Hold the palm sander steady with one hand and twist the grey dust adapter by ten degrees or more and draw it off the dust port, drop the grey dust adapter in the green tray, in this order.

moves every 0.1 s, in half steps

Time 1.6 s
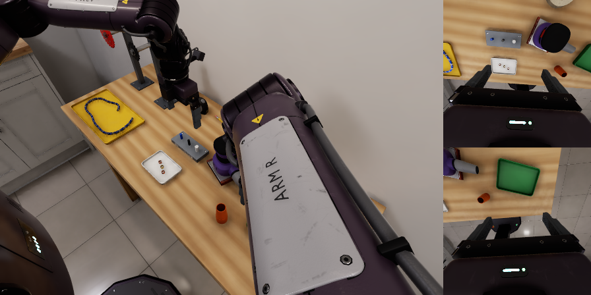C549 R518618303500600500571500429110e509525232 L468623386500600500571500429110e395544383

R497498499500500500460 L497498499500500500494
R498496504503496501460 L501492497499506498500
R497492514509490499460 L505484497500514496500e503480491
R496486524514484500500 L511474498501522494500e504464483
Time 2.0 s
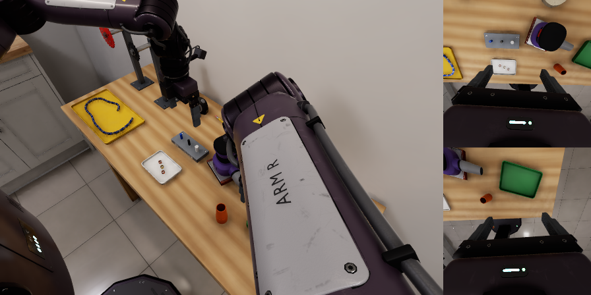C549 R518617306500600504574503433099e509526231 L469620386502600500565499424104e394542383

R495482529519478500460 L514464496502530492500e504460481
R496480534522476500460 L518460495501534490500e501462480
R495478537522474500500 L519458497501534490500e503464479
R496478538522474500500 L519458497499534491500e504470481
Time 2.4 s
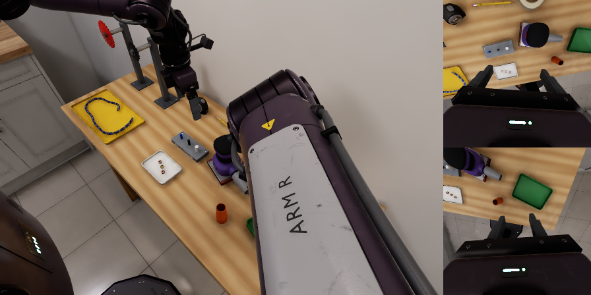C549 R518613312498598517584511447052e509527227 L473613385507600499547496412104e394533379

R496480538523474499500 L517460496499534491500e505478485
R495480537523474499500 L517460496501534490500
R494478535522474500500 L517458496501534490500
R492476536522474500500 L518458495501536490500
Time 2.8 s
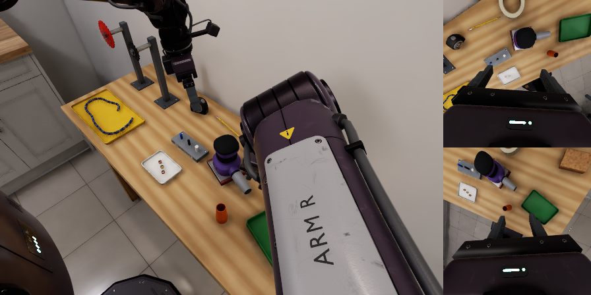C549 R517609322492594534593519470052e510529223 L478603385514599496519493402104e393529376

R492478536522476500500 L518460495501536490500
R495478537522476500500 L518460495502534492500
R495478537522474500500 L516460495500534493500
R494478535523474502500 L516458495499534491500
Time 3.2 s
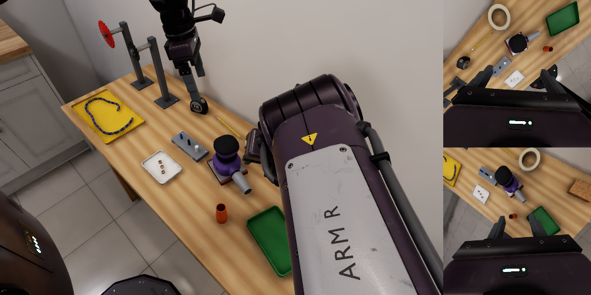C549 R517604329485588545597522489052e511532222 L482595384518598492495493400104e394525373

R491478534523474502500 L518458495501534490500
R491476534523474499500 L516460495501534490500
R491476534523474499500 L516458495499534491500
R493476533522476500500 L516458495499534491500
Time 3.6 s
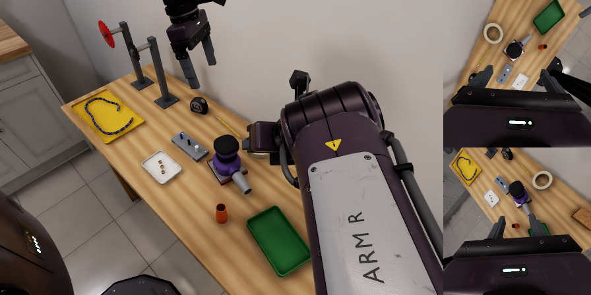C549 R515600337474579555597523513052e513535222 L486586383523597487468494405104e396522370

R493478533522476500500 L517460496501534490500
R493478533522474500500 L516460495501534490500
R491476534522474500500 L516460495499534491500
R492476531522476500500 L516460495500532493500
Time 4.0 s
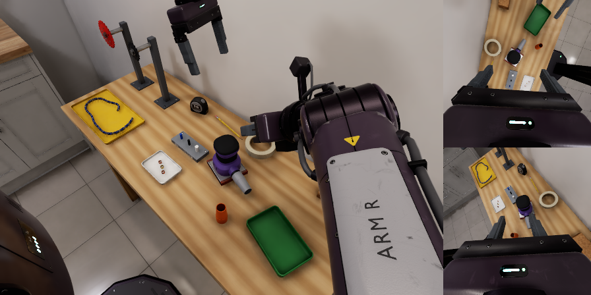C549 R514595344462569561592519535052e515537226 L491578382525595480444497417104e400519364

R491480527519480500500 L513462494502528492500
R493482526513486501500 L511464495501518494500
R494480528 L509466496499508498500
R495486522 L508476497
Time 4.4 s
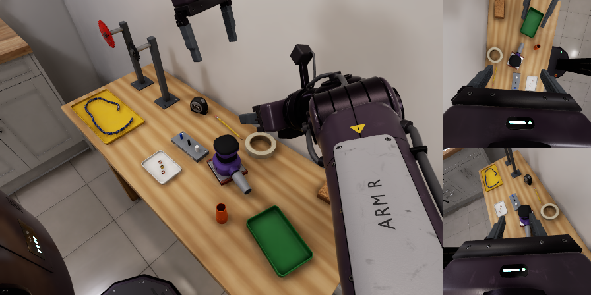C549 R514591351455563563587516546052e516538230 L495569381525594477432500426104e406518358

L502490499
hold
hold
hold
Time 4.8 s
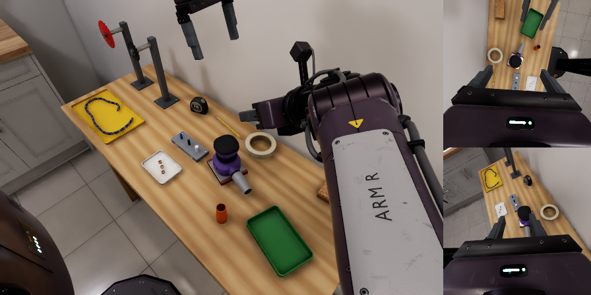C549 R514591352455563563587516546052e516537231 L495568381525594477433500426104e407518356

hold
R496498500 L493500500
R494496499 L491500501
hold
L492500498
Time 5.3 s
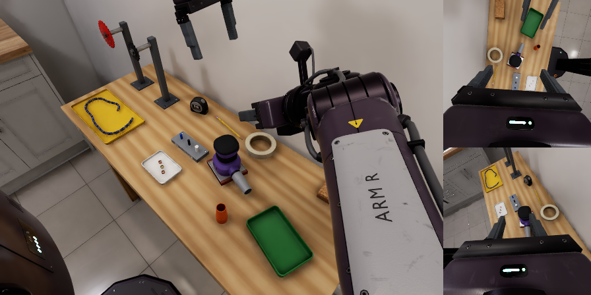C549 R513590351455563563587516546052e516537231 L495568381525594477433500426104e406517357

hold
L496500498
R496500500
R496504500 L496504498
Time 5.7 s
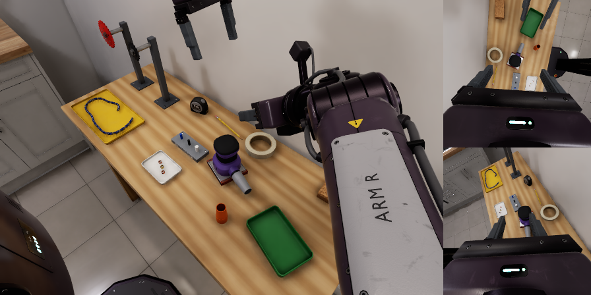C549 R513590351455563563587516546052e516537231 L495569381525594477433500426104e406517357

R496510500e503514508 L494510499e504516500
R497518499e503526508 L496520500e506526498
R497526499e502534506 L496528500e508536497
R497534499e500538507 L496536500e507544500
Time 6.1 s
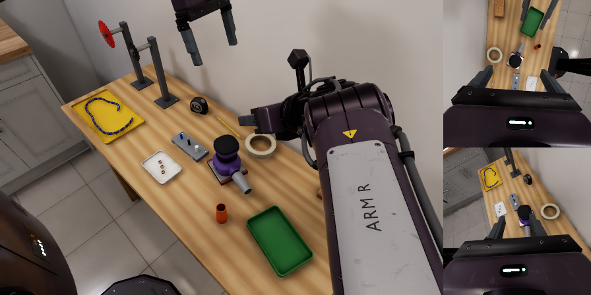C549 R513594352455563563587516546052e516542231 L495572381525594477433500426104e406521357

R497544499e501542509 L494544499e507548503
R497550499e503544508 L496550498e504550507
R496548500e503544508 L496548498e506548506
R496540500e503542508 L496542500e508546502
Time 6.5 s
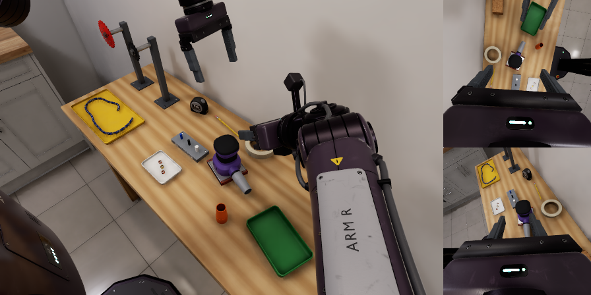C549 R513605352455563563587516546052e516551231 L495584381525594477433500426104e405531358

R497532499e500538507 L496534500e509542499
R496534498e500538507 L494536499e507544500
R496536498e500540507 L494536499e508544497
R497538499e500542507 L494540499e509546499
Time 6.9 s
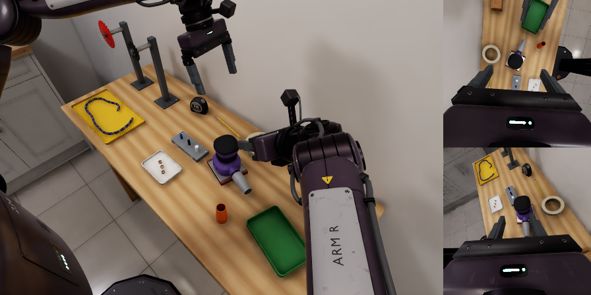C549 R513614351455563563587516546052e516560231 L494592381525594477433500426104e405539358

R498536501e501540509 L497538499e509546499
R496536500e501540509 L497538499e509544499
R496538500e502540506 L494540499e507544500
R497538499e502542506 L494540499e507544500
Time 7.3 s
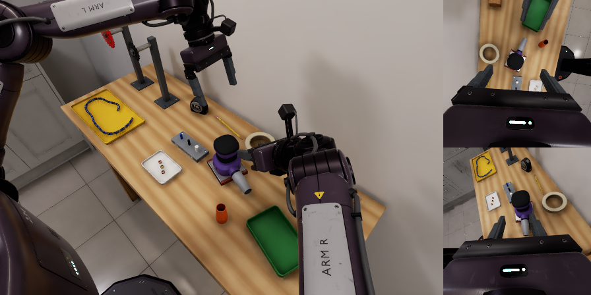C549 R513622352455563563587516546052e516568231 L494601381525594477433500426104e405548358

R497538499e500540507 L496538500e509544499
R497536499e500540507 L497536499e508544497
R497538499e500542507 L496538498e507546500
R497536499e502542506 L494538499e509546499
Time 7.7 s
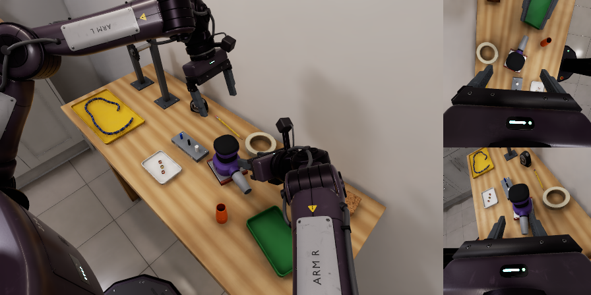C549 R513631352455563563587516546052e516577231 L494609381525594477433500426104e405557358

R497538499e502542506 L496540500e507546500
R497540499e500540507 L497540499e507546500
R497540499e500542507 L497540499e507546500
R496536500e502542506 L494538499e507546500
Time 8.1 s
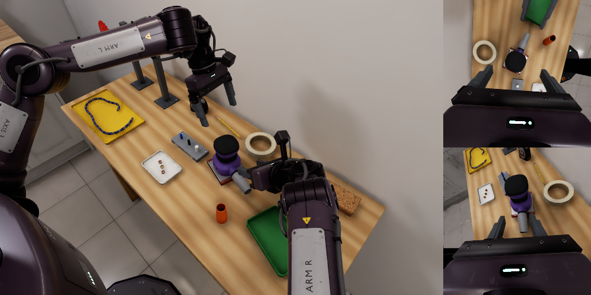C549 R513639352455563563587516546052e516586231 L495617381525594477433500426104e405566358

R497536499e502540506 L494536499e508544497
R497538499e500540507 L497538499e508544497
R497538499e500542507 L497540499e507546500
R497540499e502542506 L496540500e507546500
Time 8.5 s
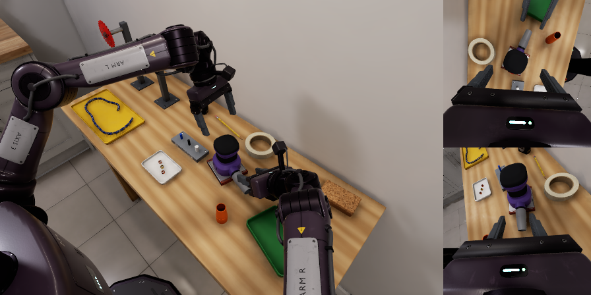C549 R513649352455563563587516546052e516595231 L494627381525594477433500426104e405574358

R497538499e502542506 L496540500e507546500
R497534499e502540506 L496536498e508544497
R497526499e499536506 L496528498e510542494
R497518499e499528506 L497518499e510532494
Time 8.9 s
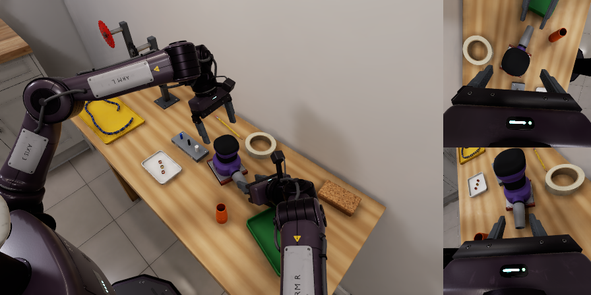C549 R513656352455563563587516546052e516603231 L494635381525594477433500426104e406583357

R497510499e500516507 L497508499e508518497
Le507508500
hold
hold
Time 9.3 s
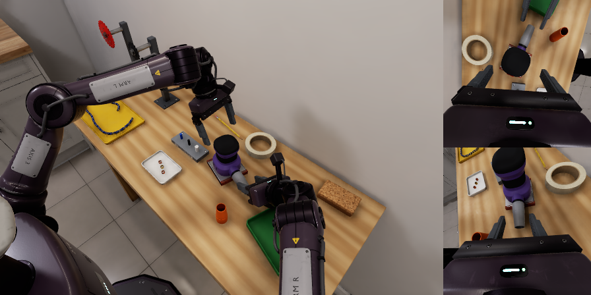C549 R513658351455563563587516546052e516605231 L494636381525594477433500426104e406585357

R497500499
hold
R494504506 L499510498
R487516518 L506528494
R482528528501500497500 L511546491
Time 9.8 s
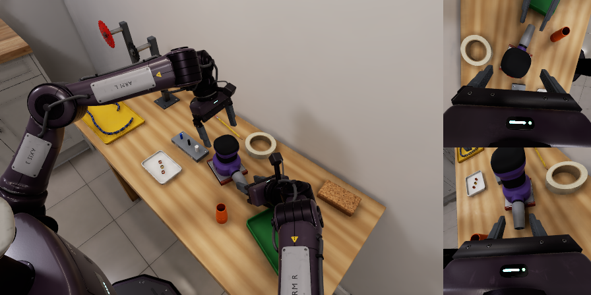C549 R513659352455563563587516546052e516605233 L495638381525594477433500426104e406586358

R478534533 L513556491
R477534534 L514556489502500499500
R477530531 L513552487
R479522523 L507540488
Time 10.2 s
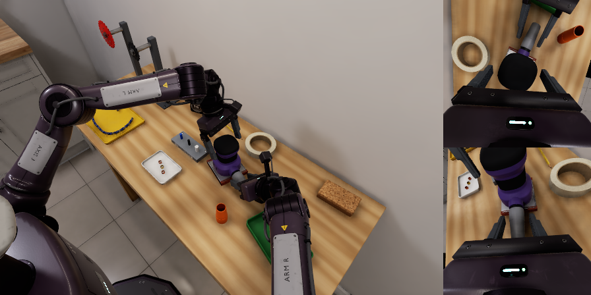C549 R509666360456564563587515546052e517607240 L499650379525594477433500426104e407591363

R486514516 L505526492499500498500
R491508508 L501514494
hold
hold
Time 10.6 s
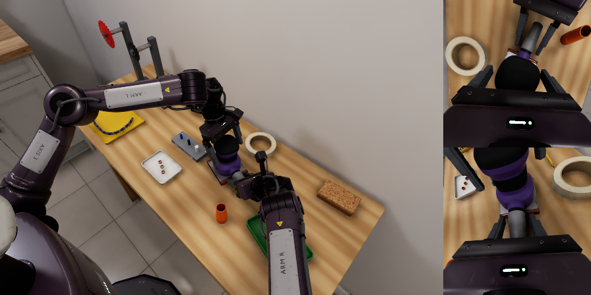C549 R506669363456563563588515546052e518608242 L500655377525594477433500426104e407593365

L497500499
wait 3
L499498498
hold
hold
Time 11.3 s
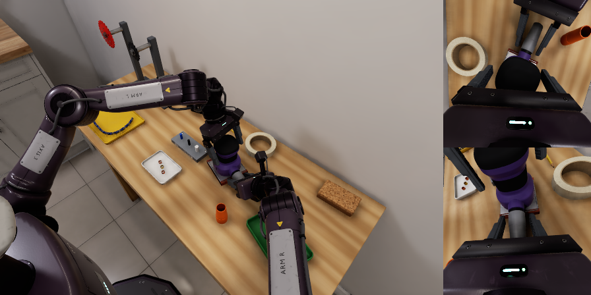C549 R506669363456563563588515546052e518608242 L500655377525594477433500426104e407593365

hold
R497500499500500500460 L497500499500500500460
R497500499500500500460 L497500499500500500460
R497498499500500500460 L497498499500500500460
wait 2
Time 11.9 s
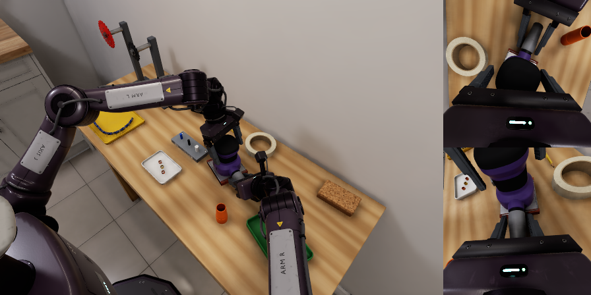C549 R506669363456563563588515546036e518608242 L500655377525594477433500426093e408593365

R497498499500500500464 L496500498500500500460
L497500499502500499460
L498500501502500499490
R499498498 L498502501502500499490
R500498496498500501500 L498504501502500499490
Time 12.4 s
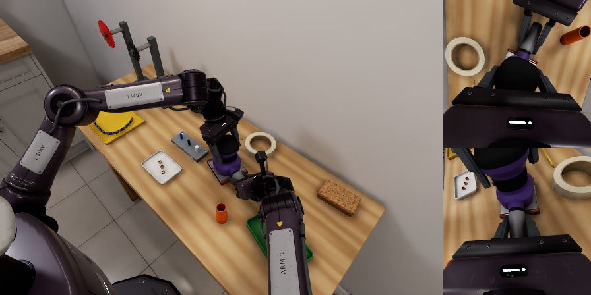C549 R506669363456563563588515546034e518608242 L500655377525594477433500426079e407593365

R500498496495500508500
R500498493493500514500 L498506501
R497498495488500522500
R496498498484500527500
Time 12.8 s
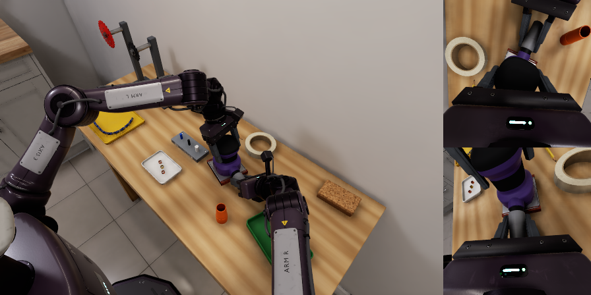C549 R506669362448562559585529544034e518610244 L500655377525594477432500426079e408593365

R496498498486500523500
hold
R498500501499500503500
hold
